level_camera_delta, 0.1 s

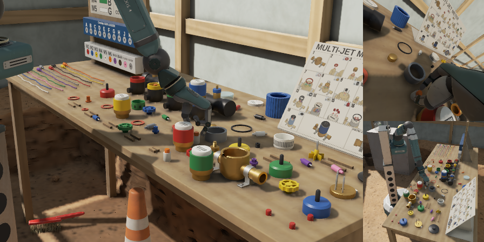R 48 467 1296, 1 100 0, 100 -1 -8, 9, tips 15 30 124, 16 64 126, 6 44 74. Base. Camera 504, 0 32 95, 100 -1 0

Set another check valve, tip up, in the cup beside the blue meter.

R500500500500500500499t500502500i500497500m500500500 B500500500
